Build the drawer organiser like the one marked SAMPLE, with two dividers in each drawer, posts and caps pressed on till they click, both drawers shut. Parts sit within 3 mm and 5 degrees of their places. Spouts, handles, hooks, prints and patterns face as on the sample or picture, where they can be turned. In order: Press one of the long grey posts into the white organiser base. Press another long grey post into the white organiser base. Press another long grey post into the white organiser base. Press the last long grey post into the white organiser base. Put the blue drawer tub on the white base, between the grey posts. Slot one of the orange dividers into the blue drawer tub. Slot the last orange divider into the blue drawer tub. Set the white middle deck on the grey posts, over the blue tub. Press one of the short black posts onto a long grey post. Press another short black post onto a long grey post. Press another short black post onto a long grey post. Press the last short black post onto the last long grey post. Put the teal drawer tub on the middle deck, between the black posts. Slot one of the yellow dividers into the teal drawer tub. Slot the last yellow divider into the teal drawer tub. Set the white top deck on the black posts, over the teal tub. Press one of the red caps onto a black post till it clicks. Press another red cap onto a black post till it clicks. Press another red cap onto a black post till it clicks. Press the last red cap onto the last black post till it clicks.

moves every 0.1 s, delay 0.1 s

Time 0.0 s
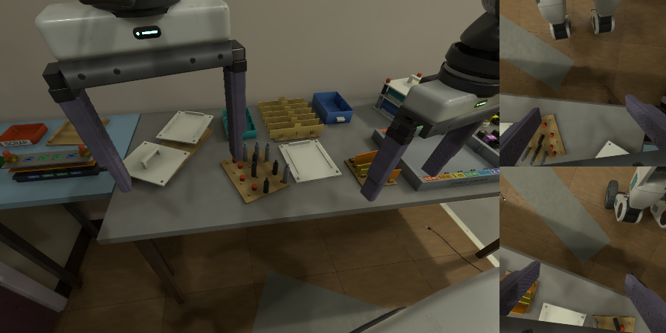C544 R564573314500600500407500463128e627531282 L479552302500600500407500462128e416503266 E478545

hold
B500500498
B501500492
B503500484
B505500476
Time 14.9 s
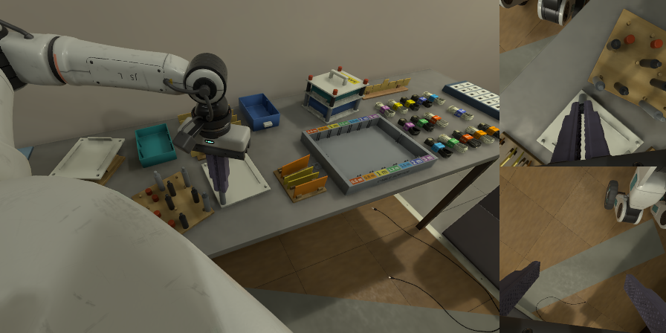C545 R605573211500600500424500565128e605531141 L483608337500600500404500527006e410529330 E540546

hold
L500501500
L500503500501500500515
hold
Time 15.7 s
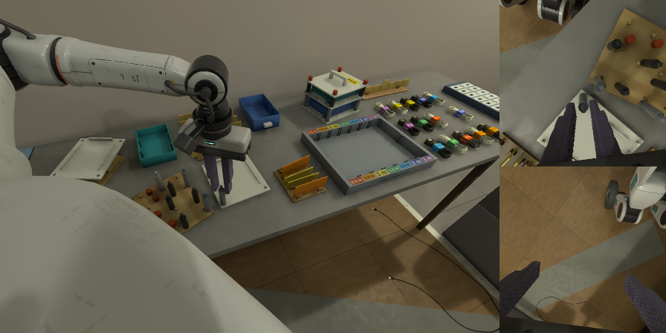C545 R605573211500600500424500565128e605531141 L484608337499600500404499527021e410529331 E540546

L499499500
L499494500
L499487499e498494498
L495482497
L490480494
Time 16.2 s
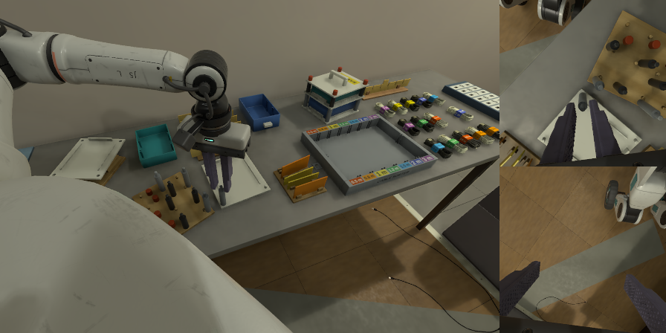C545 R605573211500600500424500565128e605531141 L483605337499600500404499527021e409528330 E540546

L484487492
L481495490
L485499492
L490500494
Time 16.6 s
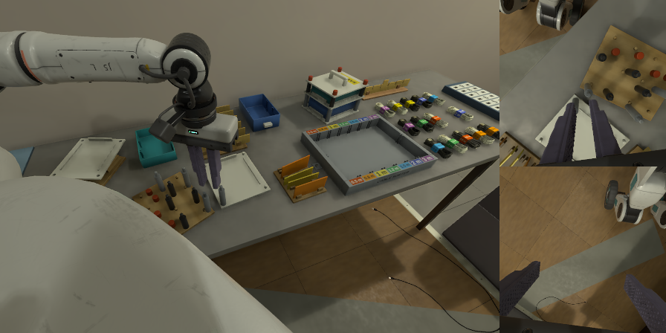C545 R605573211500600500424500565128e605531141 L477599333500600500404500527021e402530325 E540546

L495500497
L498500500500500500500
hold
hold
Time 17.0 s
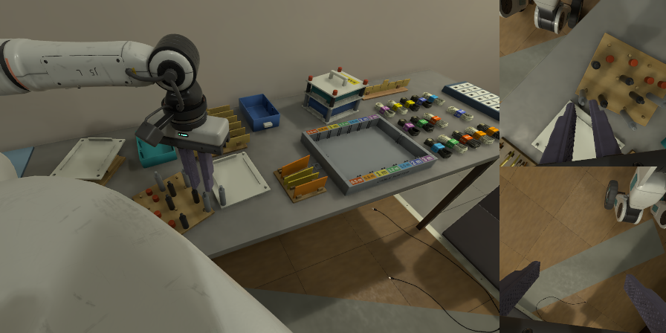C545 R605573211500600500424500565128e605531141 L474599332500600500404500527021e400532323 E540546

L500506500
L500512500
L500515500
L500517500
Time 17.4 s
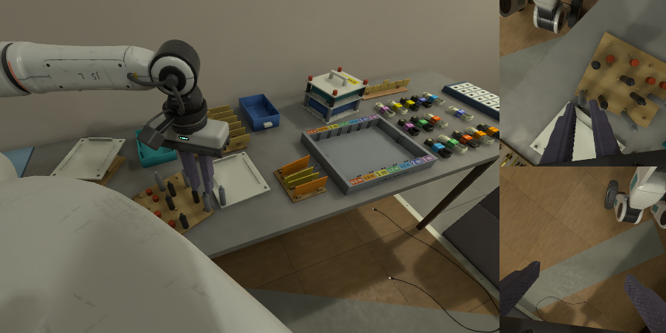C545 R605573211500600500424500565128e605531141 L474602332500600500404499527021e400532323 E540546

L500514500
L500509500
L500505500
hold
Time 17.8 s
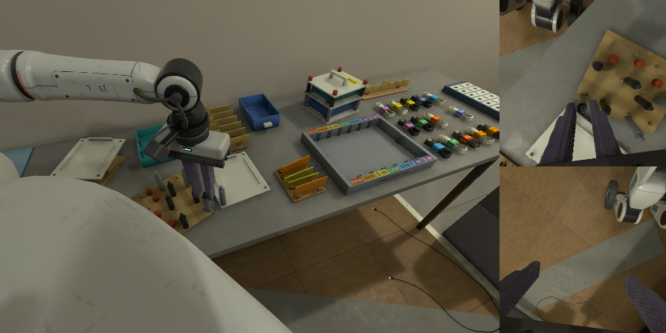C545 R605573211500600500424500565128e605531141 L474608332500600500404500527021e400533324 E540546

L500500500
L500499500500500500479
hold
hold
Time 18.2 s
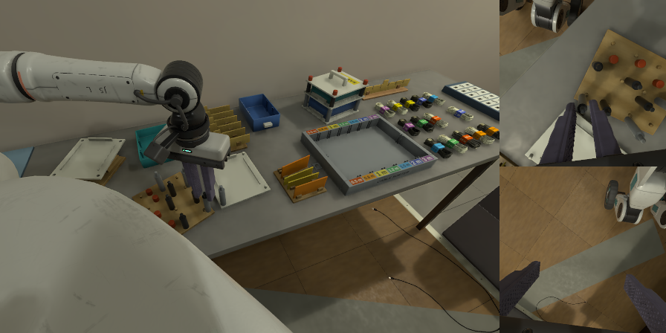C545 R605573211500600500424500565128e605531141 L474608332500600500404500527021e400533323 E540546

hold
hold
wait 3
L500493500
L500483500
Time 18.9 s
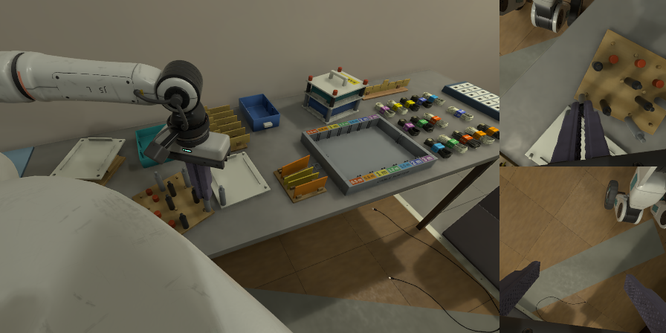C545 R605573211500600500424500565128e605531141 L474608332500600500404500527006e400533323 E540546

L501471500
L501464500
L505464502
L512470506
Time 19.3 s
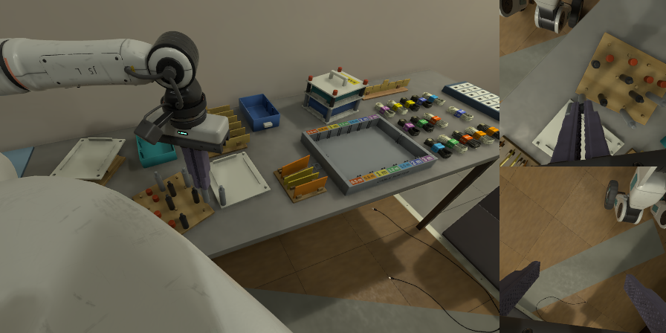C545 R605573211500600500424500565128e605531141 L474596332500600500404500527006e400532323 E540546

L524483512e524479516
L536494517
L544498522
L549501523
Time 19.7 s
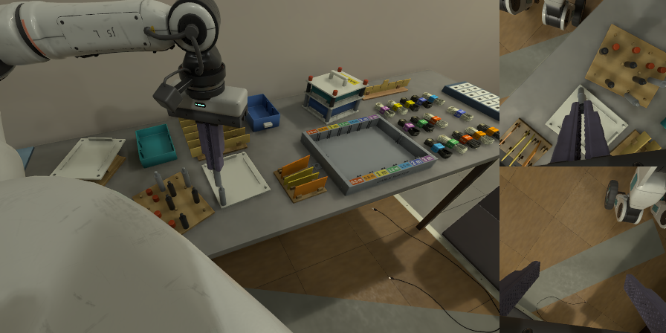C545 R605573211500600500424500565128e605531141 L484588337499600500404499527006e410523330 E540546

L549505523
L544510521e542490512
L533515517
L522519512
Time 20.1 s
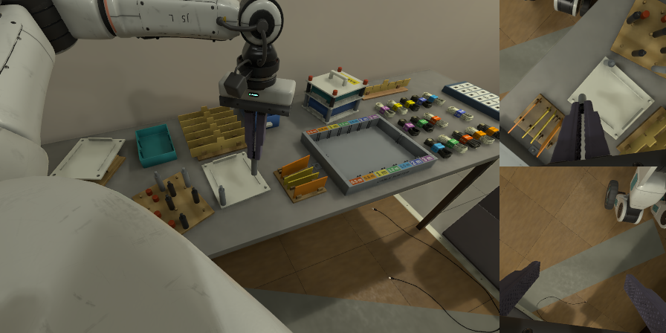C545 R605573211500600500424500565128e605531141 L503589345499600499404499527006e432517338 E540546

L511518506
L504513502
L500507501
hold
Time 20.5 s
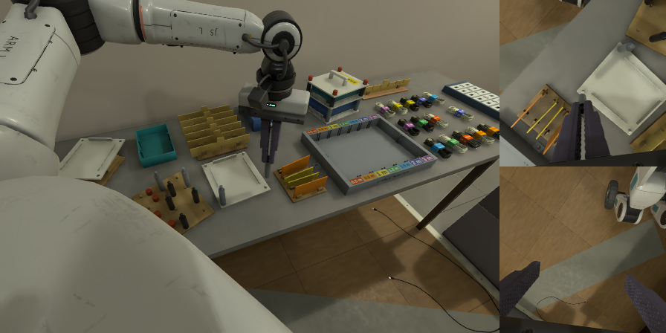C545 R605573211500600500424500565128e605531141 L512597350499600500404499527006e438519339 E540546

hold
hold
L499507499
L499515499
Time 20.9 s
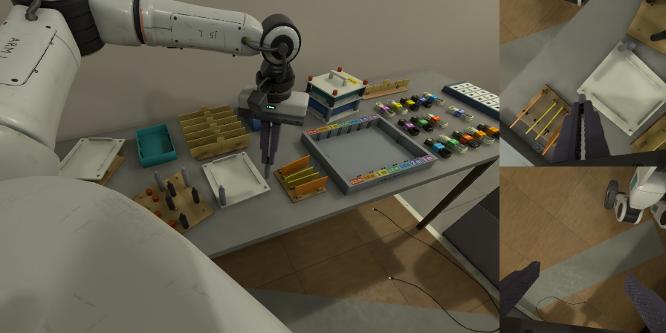C545 R605573211500600500424500565128e605531141 L512598350500600500404500527006e438519339 E540546

L499518499
L500516500
L500513500
L500510500
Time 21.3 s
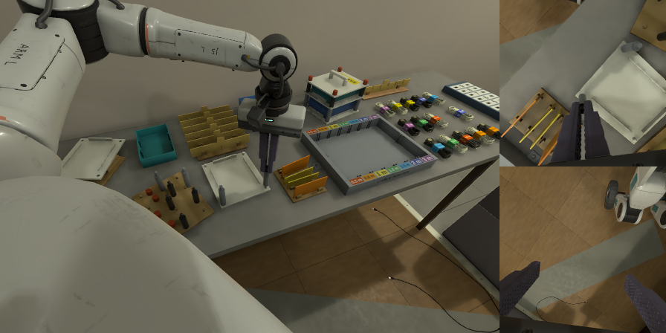C545 R605573211500600500424500565128e605531141 L511605349499600500404499527006e438522340 E540546

L500508500
L500508500
L500504500
hold
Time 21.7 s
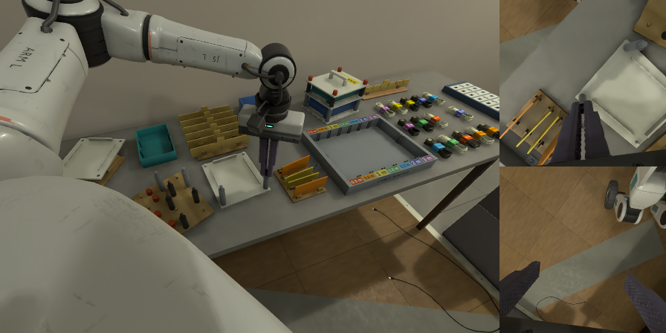C545 R605573211500600500424500565128e605531141 L511608350500600500404500527006e439523340 E540546

hold
L499508500
L499513500
L499518500
L499522500
L499523500
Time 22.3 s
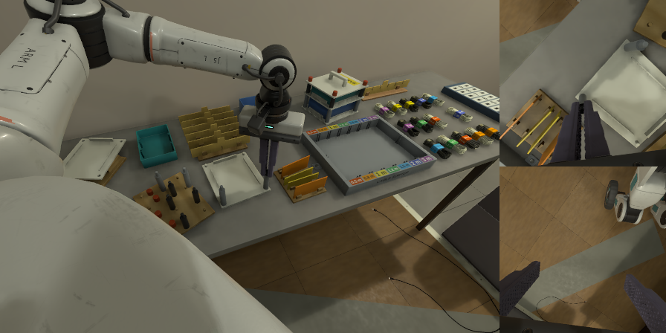C545 R605573212500600500424500565128e605531142 L512608350500600501404499527006e439524341 E540546

hold
hold
L499509500
L499499500e498496499
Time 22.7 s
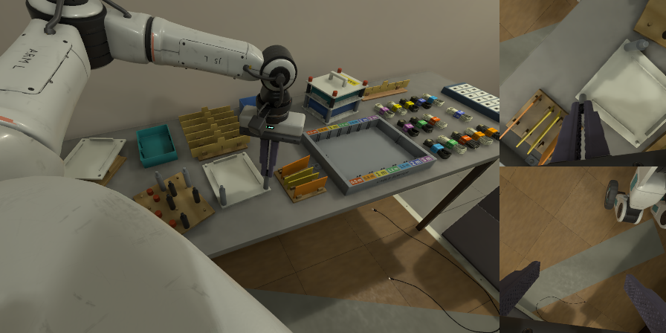C545 R605573212500600500424500565128e605531142 L512608350500600501404499527006e440524341 E540546

L499496500
hold
hold
hold
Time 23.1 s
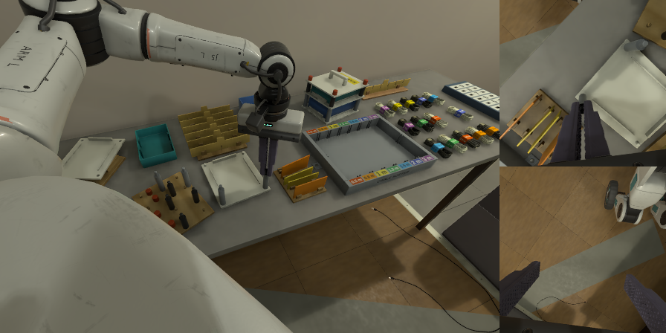C545 R605573211500600500424500565128e605531141 L511607349500600500404500527006e438523340 E540546

L500501500
L500503500500500501515
hold
hold
hold
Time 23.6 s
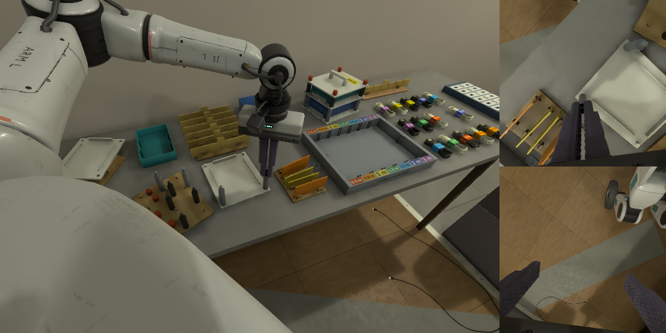C545 R605573211500600500424500565128e605531141 L511608349500600500404500527007e439523340 E540546

L500499500
L499492500
L497483500
L487475500
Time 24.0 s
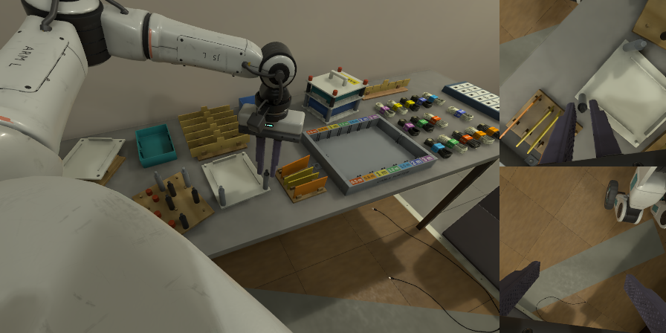C545 R605573211500600500424500565128e605531141 L511607349499600500404499527021e439522340 E540546

L475471501
L459475502
L447484502
L442493503
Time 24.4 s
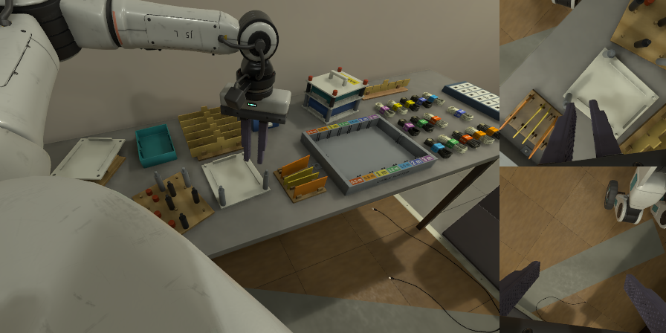C545 R605573211500600500424500565128e605531141 L503596350500600500404500527021e426521337 E540546

L441498503
L442502502
L445504502
L454507502
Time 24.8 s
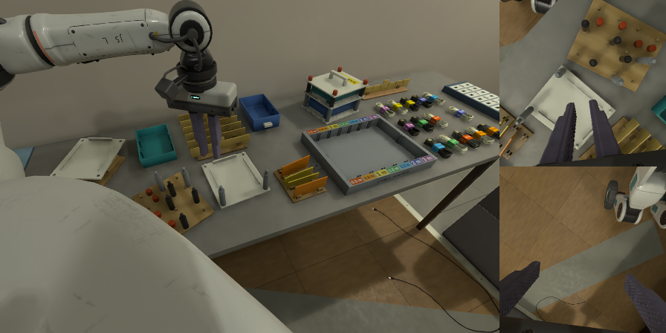C545 R605573211500600500424500565128e605531141 L474593351500600500404500527021e403529326 E540546

L465511502
L480512501
L491511500
L497507500500500500500
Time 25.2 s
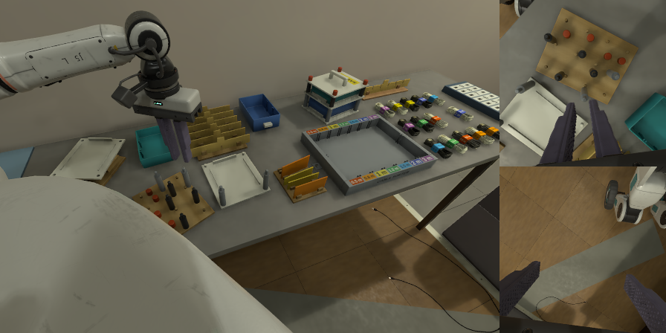C545 R605573211500600500424500565128e605531141 L459597352500600500404500527021e393536317 E540546

hold
hold
hold
L501505499
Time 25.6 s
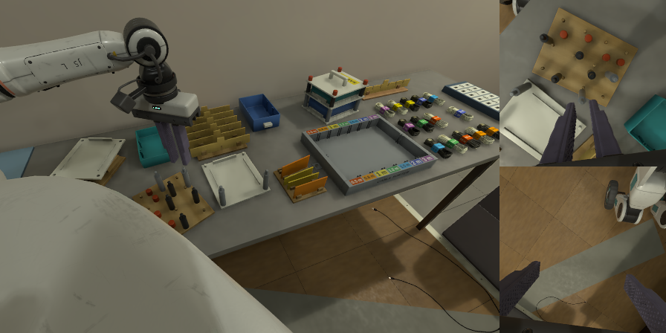C545 R605573211500600500424500565128e605531141 L458599352500600500404500527021e392537316 E540546

L501511499
L500516499
L500517500
L500514500
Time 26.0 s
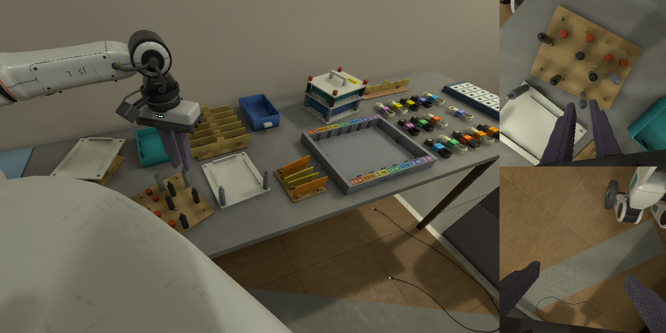C545 R605573211500600500424500565128e605531141 L458604352500600500404500527021e392537316 E540546

L500509500
L500505500
hold
hold
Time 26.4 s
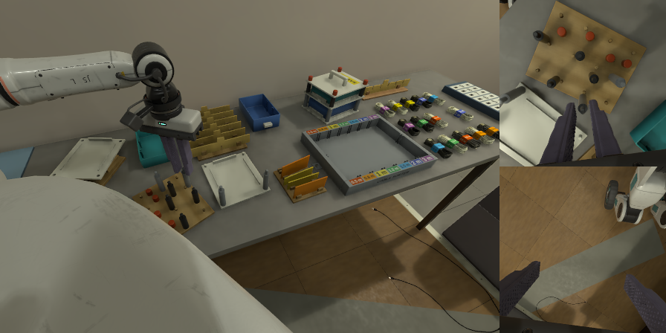C545 R605573211500600500424500565128e605531141 L458608352500600500404500527021e392537316 E540546

L500499500500500500479
hold
hold
hold
hold
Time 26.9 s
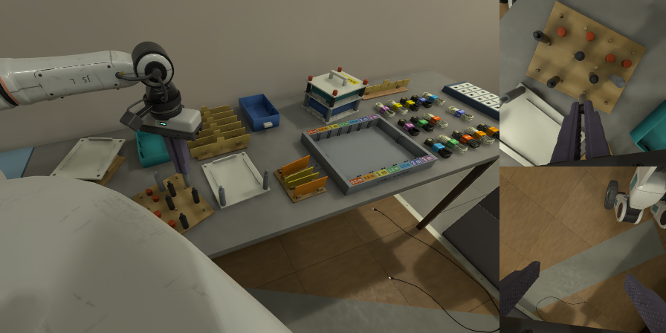C545 R605573211500600500424500565128e605531141 L458608352500600500404500527006e392537316 E540546

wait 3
L500492500
L501482501
L503472505
L506467512
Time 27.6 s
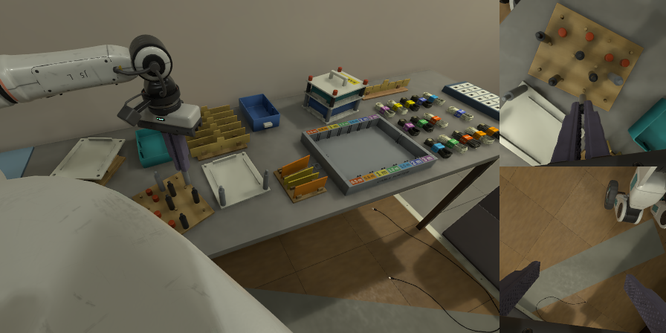C545 R605573211500600500424500565128e605531141 L458604352500600500404500527006e392537316 E540546

L512474523
L517486532e524482522
L518498533e525482520
L515507529
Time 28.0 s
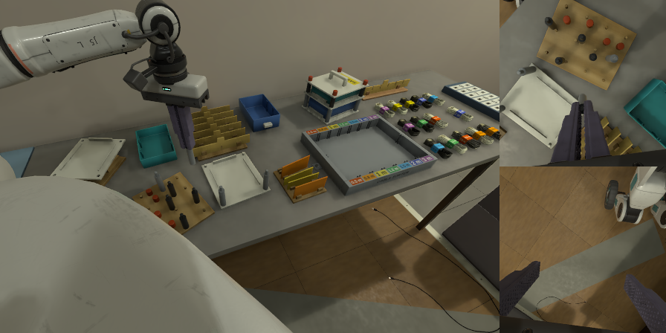C545 R605573211500600500424500565128e605531141 L463593361500600499404500527006e399532323 E540546

L509510518
L503511507
L500507502
hold
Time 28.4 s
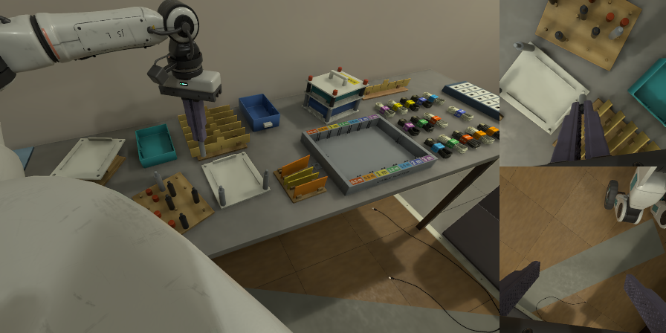C545 R605573211500600500424500565128e605531141 L468597370500600499404500527006e406528328 E540546

hold
L500507500
L500515500
L500518500
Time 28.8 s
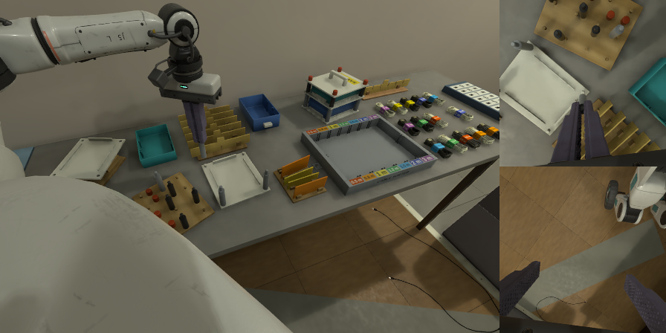C545 R605573211500600500424500565128e605531141 L468597370500600500404500527006e406529328 E540546

L500516500
L500513500
L500510500
L500508500
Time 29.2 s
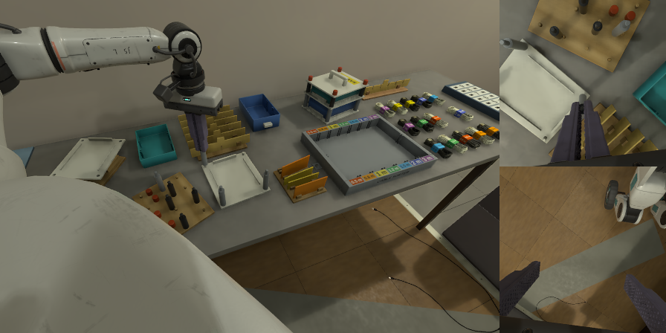C545 R605573211500600500424500565128e605531141 L468606370500600500404500527006e406530328 E540546

L500507500
hold
hold
hold
